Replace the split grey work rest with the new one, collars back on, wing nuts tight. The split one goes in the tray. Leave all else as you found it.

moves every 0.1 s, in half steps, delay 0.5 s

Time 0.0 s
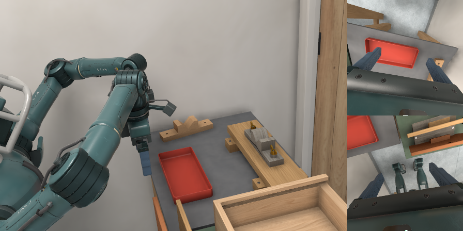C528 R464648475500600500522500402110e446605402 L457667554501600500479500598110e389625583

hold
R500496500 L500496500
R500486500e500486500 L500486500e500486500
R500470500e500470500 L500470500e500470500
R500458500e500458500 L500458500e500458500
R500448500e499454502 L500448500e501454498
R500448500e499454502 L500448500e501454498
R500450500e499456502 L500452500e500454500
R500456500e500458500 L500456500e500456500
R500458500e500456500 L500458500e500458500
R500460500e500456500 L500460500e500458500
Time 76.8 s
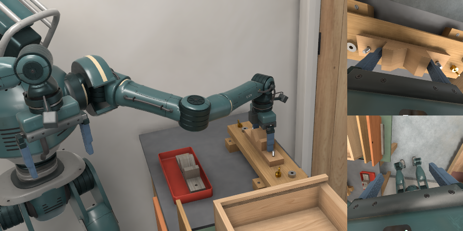C528 R430615430500600500418500443110e356571418 L556696558500600500523500403110e499635508

L500488500
L500472500
L500454500500496500500
L498442501500486500500
L497448508500466500500
L492462520500446500460
L486480543500432500460
L480490562500426500460
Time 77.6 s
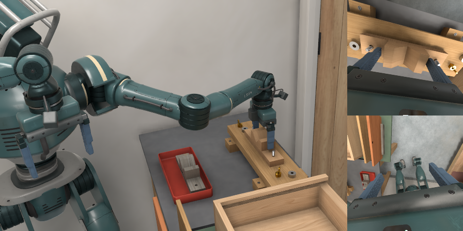C528 R430615430500600500418500443110e357571419 L556691558500600500524500403110e500633507

L475498575498424501460e515504539
L473502576500422500460
L474510573500420500460
L478518567500418500463
L480528559500418500500
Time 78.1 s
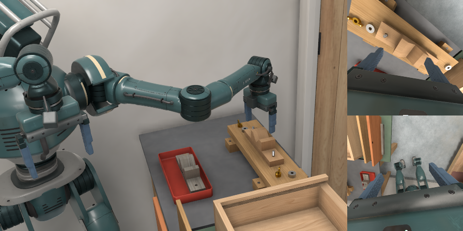C528 R430615430500600500418500443110e357571419 L553682566500600501567500425092e502627510

L483536551502422499500
L488534535502438499500
L493526521500456500500
L496514509500478500500
L497506504500492500500
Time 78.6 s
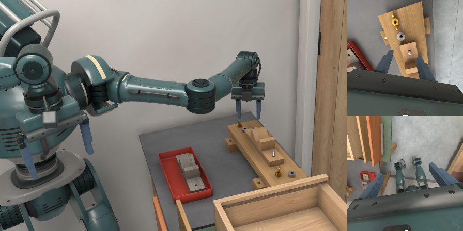C528 R430615430500600500418500443110e356571418 L547686584500600500599500489047e505628521

hold
hold
L502508499
L502520499
L500534500
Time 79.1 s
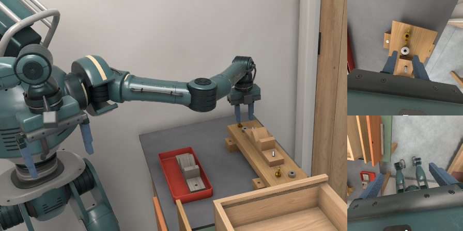C528 R430615430500600500418500443110e356571418 L545692589500600500597500523037e506630525

L500542500
L500538500
L500528500
L501516502
L500508500
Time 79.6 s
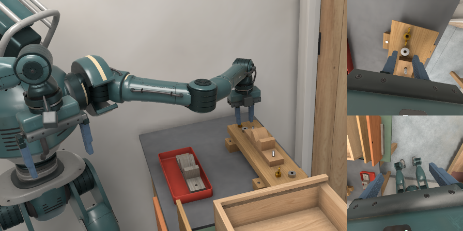C528 R430615430500600500418500443110e357571419 L545696589500600500597500523037e506632525

L500504500
hold
hold
L500500500500500500463
hold
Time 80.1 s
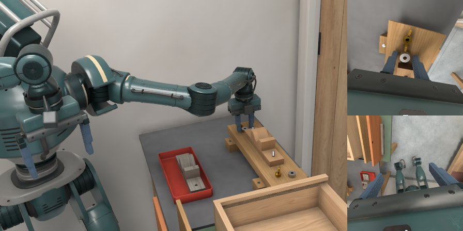C528 R430615430500600500418500443110e357571419 L545702589500600500597500523037e506634526

hold
hold
hold
hold
hold
hold
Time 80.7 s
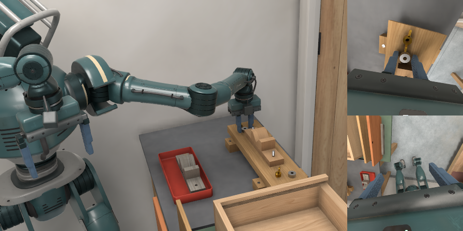C528 R430615430500600500418500443110e357571419 L545702589500600500597500523025e506634526

L500488500
L500472500
L500454500
L501442497
L504440491e501480488
L509448482e500484487
L520460463e494490474
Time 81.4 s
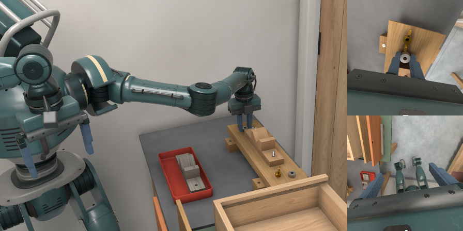C528 R430615430500600500418500443110e357571419 L545700589500600500597500523023e506633526

L528470448e495486471
L526482449
L517490467
L508494485
hold
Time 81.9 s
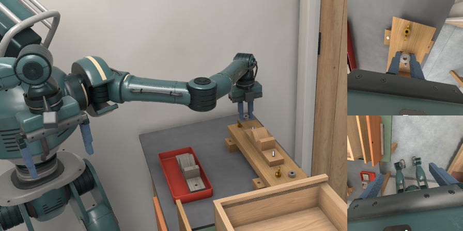C528 R430615430500600500418500443110e357572419 L547686585500600500597500523023e506628522

L502500499
hold
L500502500
L499514503
L498524505
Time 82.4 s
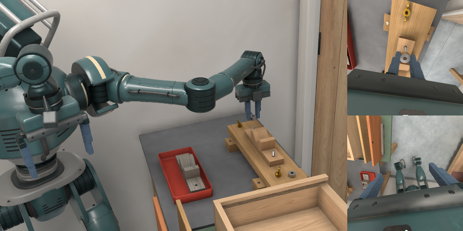C528 R430615430500600500418500443110e357572419 L551683578500600500597500523023e505627518

L500530504
L499530503
L500522500
L500514500
L500510500
L500510500
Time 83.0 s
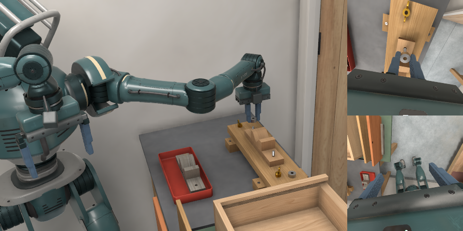C528 R430615430500600500418500443110e357572419 L551687578500600500597500523023e505628519

L500508500
L500508500
hold
hold
hold
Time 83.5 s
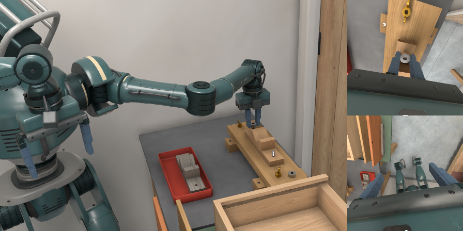C528 R430615430500600500418500443110e357572419 L551692578500600500597500523023e505630519

L500506500
L500514500
L500520500
L500518500
L500512500
L501506502502500499514
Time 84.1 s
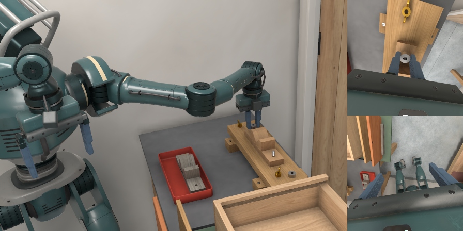C528 R430615430500600500418500443110e357572419 L551693578500600500597500523023e505631519

hold
L500502500
hold
hold
hold
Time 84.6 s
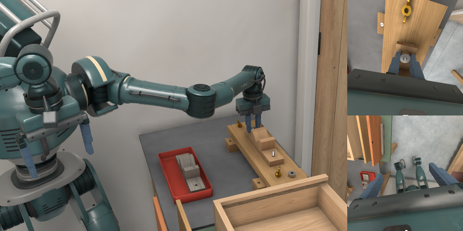C528 R430615430500600500418500443110e357572419 L551697578500600500597500523023e505632520

L500484500
L500468500
L499456503
L496454509500500500496
L484464535
L471482562
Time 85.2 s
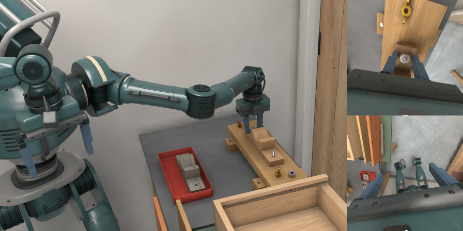C528 R430615430500600500418500443110e357572419 L551697578500600501597500523037e505632519

L463506581
L463524581e509520558
L471530564e505520546
L483526538
L494516514
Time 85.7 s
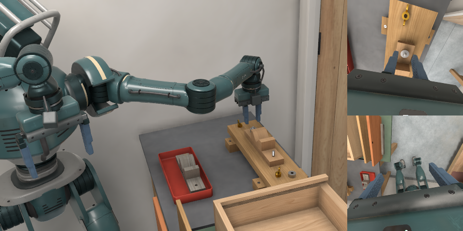C528 R430615430500600500418500443110e357572419 L549687583500600501597499523033e506628522

hold
hold
hold
L500516500
L500534500
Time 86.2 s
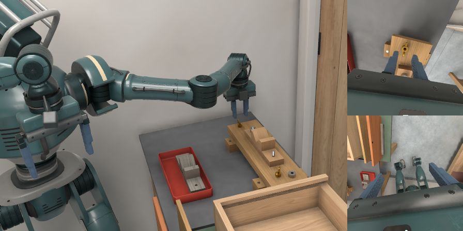C528 R430615430500600500418500443110e356572419 L542692599500600500597500523033e507631532

L500544500498500501500
L500542500
L500528500
L500512500
L499504498
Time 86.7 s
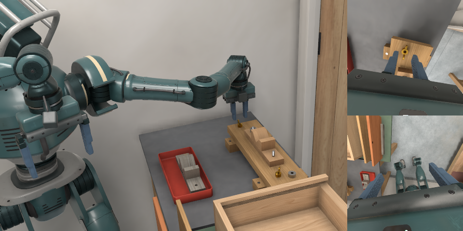C528 R430615430500600500418500443110e357572419 L542696599500600500597500523033e507632532

hold
L500500500500500500467
hold
hold
hold
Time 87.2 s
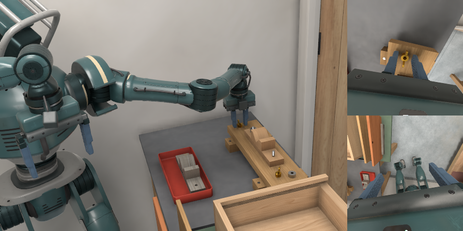C528 R430615430500600500418500443110e357572419 L542702599500600500597500523033e507634533

hold
hold
hold
hold
L500486500
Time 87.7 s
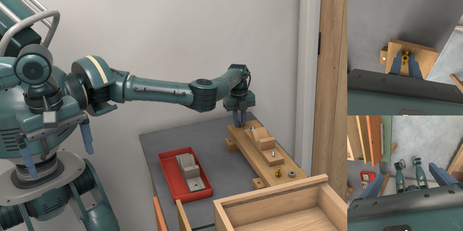C528 R430615430500600500418500443110e357572419 L542702599500600500597500523017e507634533

L500468500500498500500
L499450498500484500500
L499440498500466500500
L501440497500444500500
L504450494500426500500
L509462482500418500500
L513474469500414500500e497492477
L520484456500412500500e494500470
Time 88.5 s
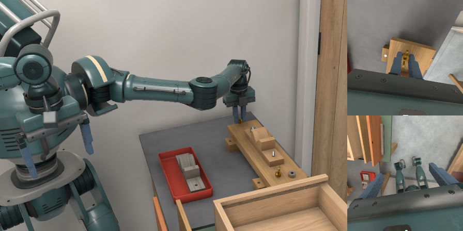C528 R430615430500600500418500443110e357572419 L541695599500600500595500530017e507630532

L526492444500412500500e493498463
L527498442500414500500
L527500442500416500500
L522500451500428500500
L515500463499444498500
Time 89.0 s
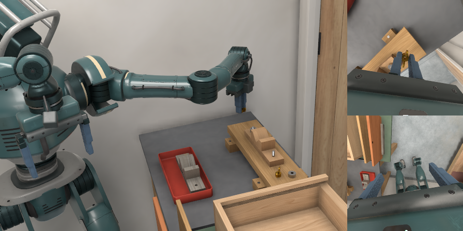C528 R430615430500600500418500443110e357571418 L544684594500600500554500584017e507627527

L509500482499468498500
L504500494
hold
hold
Re502508504 L499512498
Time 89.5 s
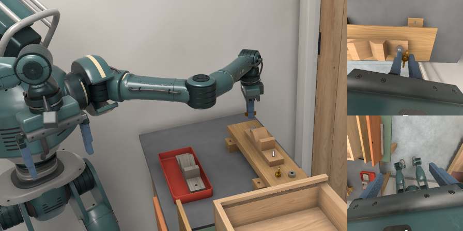C528 R430615430500600500418500443110e356571418 L550683580500600500486500599017e505625519

L499526498
L499532498
L500528500
L500522500
L500514500
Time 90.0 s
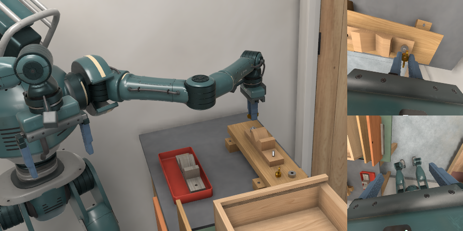C528 R430615430500600500418500443110e357572419 L551684578500600500477500597017e505626519

L500510500
L500508500
L500508500
L498506501
hold
